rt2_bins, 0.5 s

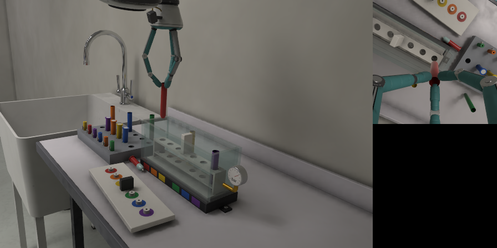R 541 -339 254, -1 1 -100, 27 96 1, 12, tips 0 -12 199, 11 6 199, -11 6 199. Base. Camera -109 -895 411, 77 56 -30, 60 -80 5

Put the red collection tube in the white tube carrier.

0 128 129 87 128 125 128 255 128 128 128 128 128 128 128 128 128 128 128 128
